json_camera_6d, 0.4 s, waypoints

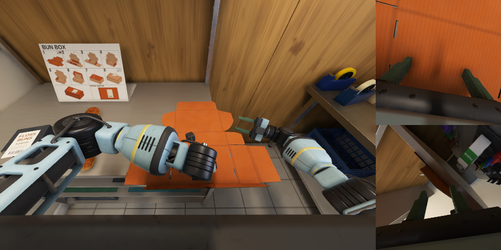R 264 -9 649, -92 -30 26, -22 93 29, 46. L 27 159 487, 0 35 94, 100 -1 1, 105. Base. Head 0 50. Camera 1313, 0 -64 -77
{"right": {"position": [0.264, -0.009, 0.649], "rotation": [0.326, -0.204, 0.923, -0.224, 0.932, 0.285], "gripper": 0.046}, "left": {"position": [0.027, 0.159, 0.487], "rotation": [-0.010, -0.937, 0.349, 1.000, -0.008, 0.006], "gripper": 0.105}, "base": [0.000, 0.000, 0.000], "head": [-0.001, 0.874]}

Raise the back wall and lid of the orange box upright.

{"right": {"position": [0.220, -0.037, 0.674], "rotation": [0.317, -0.210, 0.925, -0.220, 0.932, 0.287], "gripper": 0.040}, "left": {"position": [0.026, 0.164, 0.492], "rotation": [-0.006, -0.935, 0.355, 1.000, -0.004, 0.008], "gripper": 0.106}, "base": [0.000, 0.000, 0.000], "head": [0.002, 0.873]}
